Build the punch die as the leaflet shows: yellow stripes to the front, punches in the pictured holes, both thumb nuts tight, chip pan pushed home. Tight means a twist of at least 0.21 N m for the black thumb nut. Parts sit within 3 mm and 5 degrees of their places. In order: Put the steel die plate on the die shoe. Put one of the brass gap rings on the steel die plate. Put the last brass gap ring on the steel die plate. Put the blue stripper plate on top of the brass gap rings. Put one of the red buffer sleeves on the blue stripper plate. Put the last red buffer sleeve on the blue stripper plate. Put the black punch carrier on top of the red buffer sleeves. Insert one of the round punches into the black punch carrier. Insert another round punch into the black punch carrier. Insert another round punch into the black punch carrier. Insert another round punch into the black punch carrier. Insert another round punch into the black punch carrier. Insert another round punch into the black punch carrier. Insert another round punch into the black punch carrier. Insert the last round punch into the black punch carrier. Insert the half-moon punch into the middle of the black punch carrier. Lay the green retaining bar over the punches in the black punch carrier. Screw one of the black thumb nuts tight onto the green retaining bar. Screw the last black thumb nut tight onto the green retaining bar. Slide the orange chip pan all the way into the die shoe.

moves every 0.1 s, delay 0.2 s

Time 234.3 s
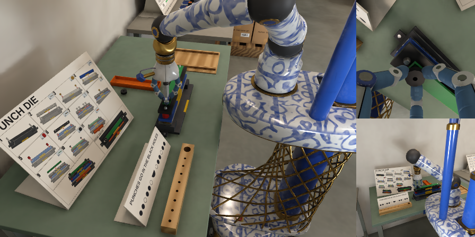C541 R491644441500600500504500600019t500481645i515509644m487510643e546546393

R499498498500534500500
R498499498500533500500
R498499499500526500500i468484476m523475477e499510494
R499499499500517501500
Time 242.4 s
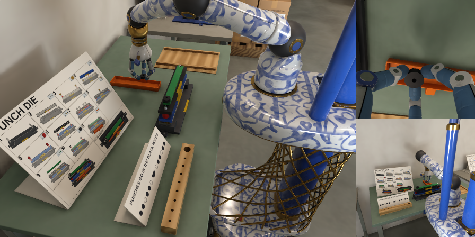C541 R465655496499600499413499549021t500480646i515508646m483509646e510558437

R523487503500463499500
R523487503500464499500e515476506
R524487503500463499500e516478506
R524488502500463499500e518478508
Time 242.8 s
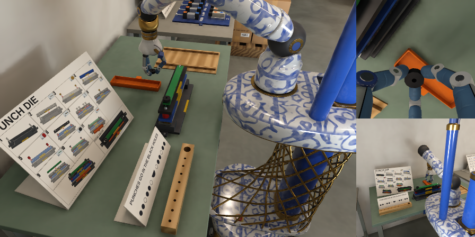C541 R475649497499600499400499494021t500480646i515508646m483509646e516546440

R524487503500463499500e519477509
R523487503500463499500e520478510
R522488503500464499500e521479510
R523488502500464499500e522480510
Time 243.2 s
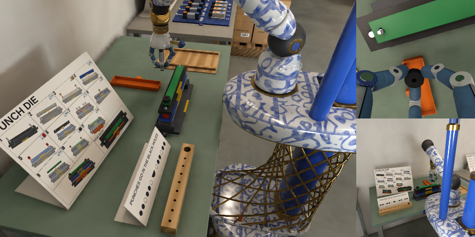C541 R486644498499600499419499441021t500480646i515508646m483509646e525535443

R523487502500464499500e523480510
R523488503500463499500e524482511
R522491503500466499500e522485510
R516502502500476499500e510493508
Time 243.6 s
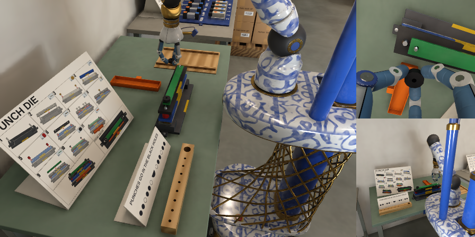C541 R496639499500600499462499407021t500480646i515508646m483509646e535526448

R509513501500486499500e498501506
R503512500500494500500e496503504
Rt500510495i488495494
R501500500500500500500
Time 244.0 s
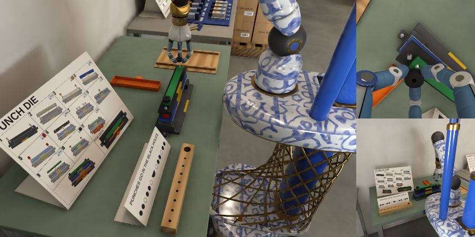C541 R503639500500600499500499400021t500480646i515508646m483509646e540522452

hold
Rt500511495i485492493m517492491
R501501498501498501500t500514494i482490490m521490489
R502502497502496502500t500514493i481490489m521489488
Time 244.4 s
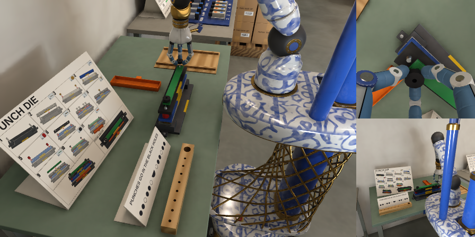C541 R503640500500600499502499400021t500481645i514509646m483509646e539523453

R502503498501495501500
R501503499500495500500t500513494i482491490m520489489
R500504500500495500500
R500504500
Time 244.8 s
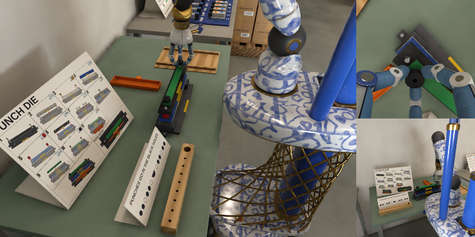C541 R504641499498600501507501400020t500482645i514509646m483510646e540522453

R500503500500508500500
R500501500500522500500t500512494i483492491m519490490
R500500499501538500500e491506486
R499500499501549500500
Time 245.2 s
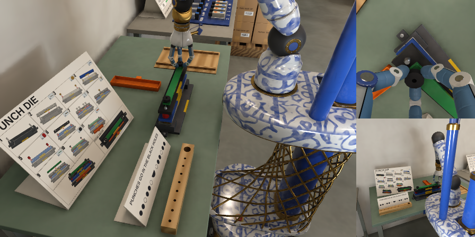C541 R504643499498600501506501400021t500481646i514508646m483509646e540523453

R499500499500554500500i484493491e486511480
R499500499500555500500
R499500499501555499500
R499500500501555499500e484516481
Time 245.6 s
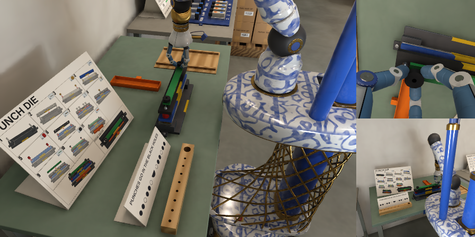C541 R504643499500600501442501419021t500481646i514508646m483510646e535526446

R499500500500554500500
R499500500500555500500e484518483
R499500500500555500500
R499500500501554500500i482493491m520489489e486519486
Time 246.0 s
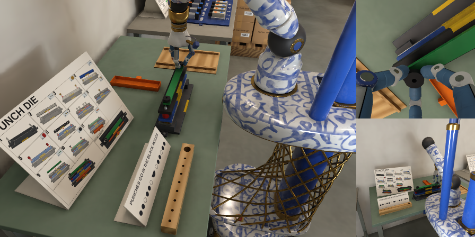C541 R503643499503600501401503489021t500481646i514508646m483509646e529532439

R499500501501554500500
R499500501500555500500e487520489
R500499501500555500500
R500499501500555499500
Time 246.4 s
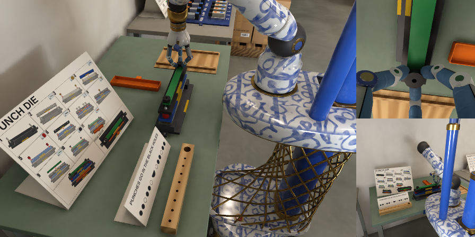C541 R503643499503600499425503566021t500481645i514509646m483509646e522540432

R500500501500554500500e489518493
R500500501501555500500
R501500500501554500500
R501500501500554500500e493515494
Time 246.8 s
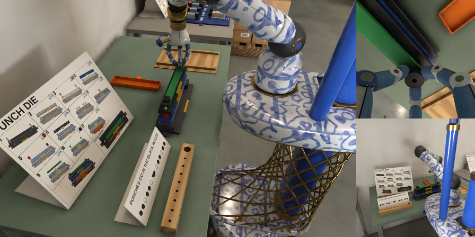C541 R502643499502600496499504600021t500481645i514509646m483510646e517549429

R501499501500555500500
R501500500500555500500e493517493
R501500500500555500500
R501499500501555500500
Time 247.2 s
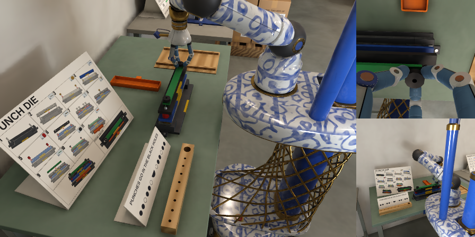C541 R503643500500600495573503568021t500482645i514509646m483510646e514555426

R501499500501555500500e496515492
R501500500500555500500
R501500499500555500500e497515493
R502499499501553500500
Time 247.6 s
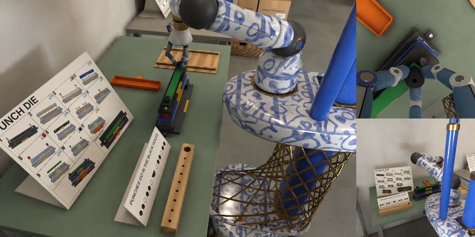C541 R503643500497600497600502491021t500482645i514509646m483510646e512562423

R501499499501543499500
R500499500500531500500e498510496
R500499500500516500500
hold
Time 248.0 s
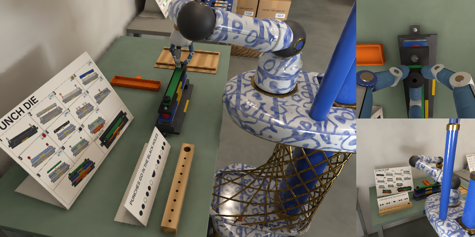C541 R504643500497600499566501425021t500481645i514509646m483510646e511568420

hold
R501499500500496500500t499509496i487495493m515492492
R500499500500490500500t500503499i495498498m505497498
R499499501500472500500t500499500i501500500m500501500
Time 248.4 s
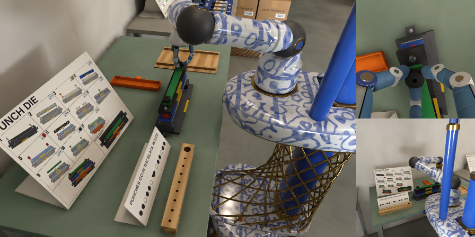C541 R503643500498600499554501416021t500481645i514509646m483510646e511570419

R499499501499453499500t500499500i501500500m499501500e502487505
R498498500499445499500t500498500i502500500m499501500
R498498500500444500500t500498500i502501500m499502500e504487504
R498498500500445500500t500495500i506503500m497503500
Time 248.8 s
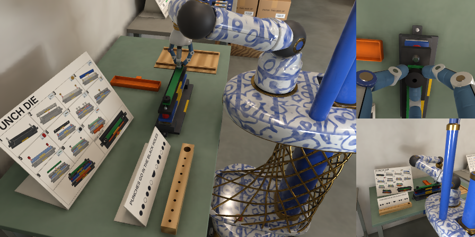C541 R503643500498600498584501445024t500480646i516510647m481510647e511566421

R498498499500445499500t500496500i507503499m497503499e505486503
R499498499500444499500
R499499499501444500500t500499500i503501500m499501500e507484502
R500499499500443500500
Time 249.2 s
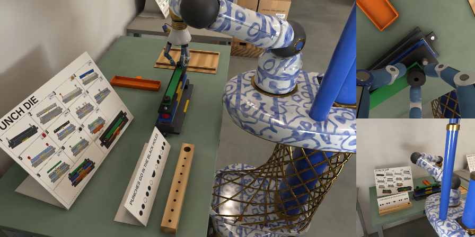C541 R502642500500600497596501527033t500475646i520512646m478513647e513560423

R500499499500444500500t500499501e508483506
R500499500499444501500
R500499500499444500500e509482509
R501500500500444500500
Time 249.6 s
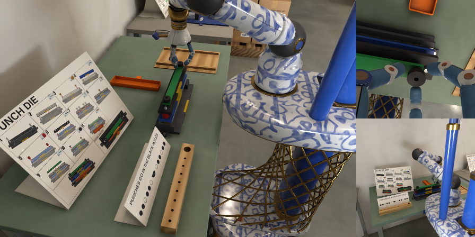C541 R502642499501600499543501590037t500474646i523514646m477514647e517552425

R500500499500444500500e510481510
R501499499499443500500
R501499500499444500500e511481513
R501500500499444500500
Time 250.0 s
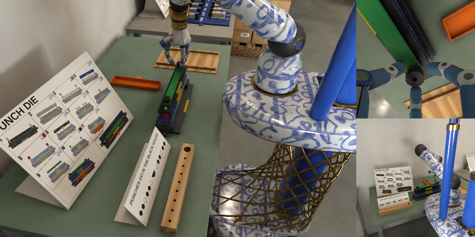C541 R502642499500600499460501592037t500474647i523514646m477514647e521543429

R501500499500444500500
R501500500500444500500e513484515
R501499500500445500500
R501499500500444500500e512487516
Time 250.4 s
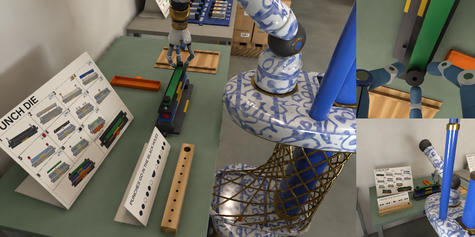C541 R503642499500600499404501529037t500474647i523513646m477514647e527534436

R501500501499444500500
R501500501499444500500
R500499501500445500500e512490516
R500499500500445500500
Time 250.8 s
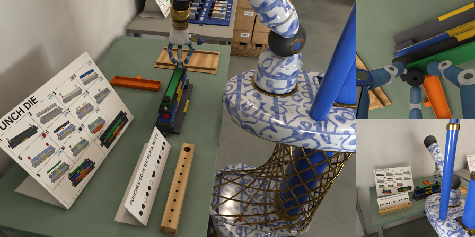C541 R503642499500600498415499447037t500474647i523513646m477514647e532528444

R500500500500445500500e510493514
R501500501500456500500
R501500500500469500500
R500500500500484500500
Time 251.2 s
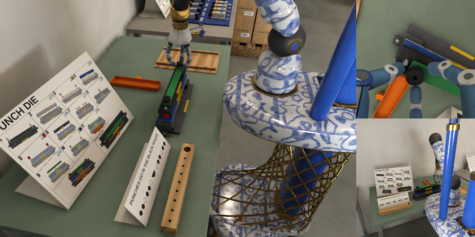C541 R503642499501600499484499401037t500474647i523513646m477514647e537524451

hold
hold
hold
R500501499t500506500i496498500m504497500
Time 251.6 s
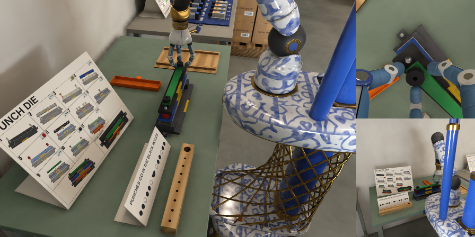C541 R504642499501600499513499401037t500474647i523513646m477514647e539523453

R499502499500501500500
Rt500506500i496498500m504497500
R499500500500502500500t500504500i496498500m505497500
R500500500500509500500t500501499i496498500
R500500500500518500500t500502499i500499500m501500500
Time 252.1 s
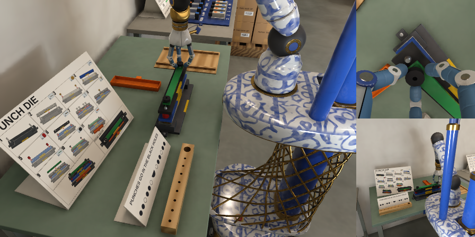C541 R503642499501600499512499401028t500479647i520512646m481511647e538524453

R500500499500534500500t500507497i494497497m506496496e492505489
R500500500500548500500t500512495i488494494m512492493
R500500499500554500500t500515494i485492492m515489491
R500500499500555500500t500515493i485491492m515489491e488510482
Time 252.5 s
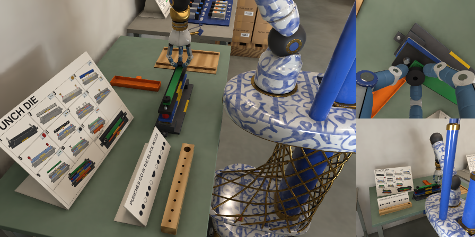C541 R503642499501600499482499402024t500480647i518510646m484510647e536525451

R500500499501555500500t500515493
R499500499501555500500i487491492
R499500499500555500500i488492493m514490492e487515482
R499499499500555500500
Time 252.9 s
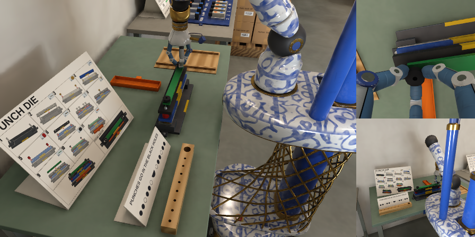C541 R503643499500600499415500447021t500481646i515509645m485510646e531529443

R499499499500555500500e487516483
R499500499500555500500t500514494i490492494m514490492
R499500499500555500500e488518484
R499499499500554500500t500513494m513490492
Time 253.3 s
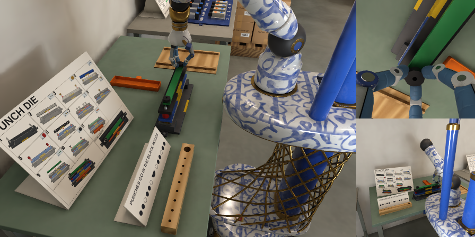C541 R503643499500600499404501528021t500481646i515510645m484510646e526536436

R498499499501555500500
R498500499501555500500i491491494e489519486
R498500499500555500500m513489492
R498500499500555500500e490520490
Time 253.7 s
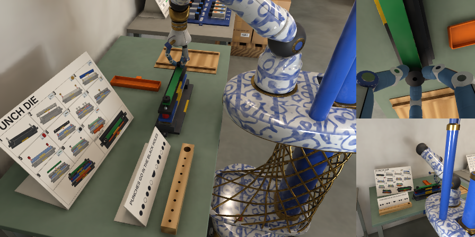C541 R503643499501600499456501590021t500481646i515510645m484510646e521543430

R499500500501555500500
R499500500501555500500i491490494m514488491e492519491
R498499500501555501500
R498499500501555501500e493518494
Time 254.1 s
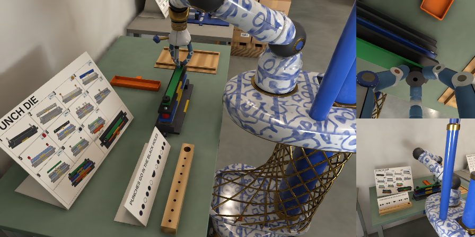C541 R503643499501600499538501592021t500482646i515510645m484510646e516552425

R499500500500556500500t500513494i489489493
R499500500500555500500e493518497
R499500501501555500500
R500500501501555500500
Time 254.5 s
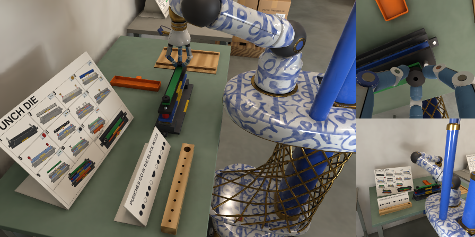C541 R503643499501600499594500533021t500482646i516510645m484510646e513560422

R500500501501555500500e495516498
R500500501500553500500
R500499500500545500500
R500499501500534500500e497509499
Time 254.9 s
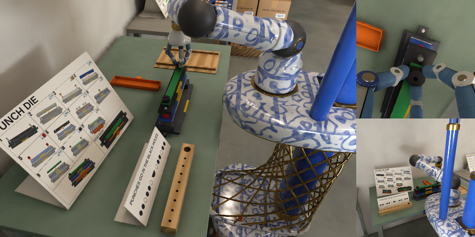C541 R503643500500600499588499452021t500482646i516510645m485510646e511567420

R500500501500519500500
hold
Rt500514493m512487492
hold
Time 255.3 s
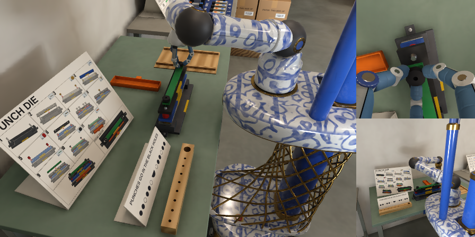C541 R503643499500600498553499415021t500482646i516509645m485510646e510571420

R500499501500499500500t500511495i491492495m510491494
R500499501500496500500t500504499i497497499m503496499
R500499501500489500500t500499500i501500500m499500500
R500499501500470500500t500499500i501500500m499501500
R499500501499452500500t500498499i502500499m499501499e503488503
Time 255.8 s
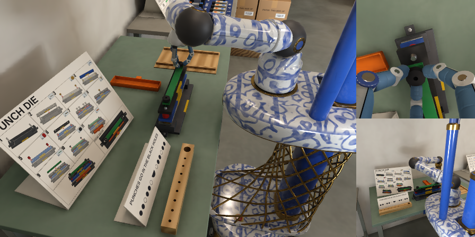C541 R503643499500600499554499416022t500481646i517510646m485510646e510571420

R500500501499445500500t500497499i502499499m498501499
R499499500500444500500t500494500i504501500m496502500e505485503
R500499499500444500500i505502500m495502500
R500499499499443500500i504502501m495502501e505485504
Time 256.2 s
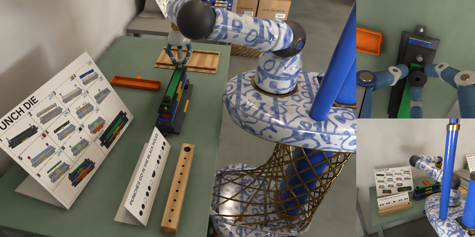C541 R502643500500600498593499462027t500479646i519511646m482512646e511566421

R500499500499444500500i501501501m497501501
R500499500500444500500t500499500e507483504
R500499499500444500500
R500499499499444500500m501500500e507482507
